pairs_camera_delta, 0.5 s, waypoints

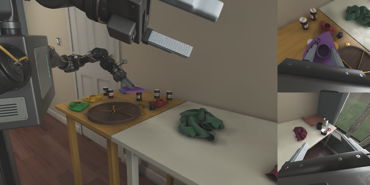R 77 -82 273, 92 39 -6, 1 -16 -99, 110. L -49 -42 1234, 72 69 6, -19 28 -94, 47. Camera 1237, -2 -96 -28

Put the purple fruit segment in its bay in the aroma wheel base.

R: position x=+0 y=+0 z=+0 rotation rx=+0.0 ry=+0.1 rz=+0.0 | L: position x=-5 y=+33 z=-95 rotation rx=+0.4 ry=+32.2 rz=+9.1 grip=-5
